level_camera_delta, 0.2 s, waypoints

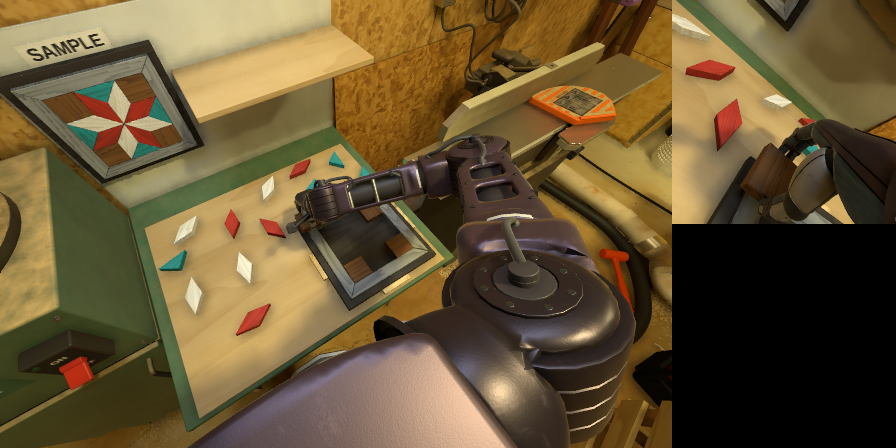R -75 599 392, -1 100 0, -46 0 89, 48, tips 12 7 104, 20 68 105, 6 69 105, -8 36 47, -18 35 43. Base. Head -32 58. Camera 675, 0 85 53, 100 0 0

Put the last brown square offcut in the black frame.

R549506487499494500485t501516498i499492499m500491498r500500500l500500500 B500500500
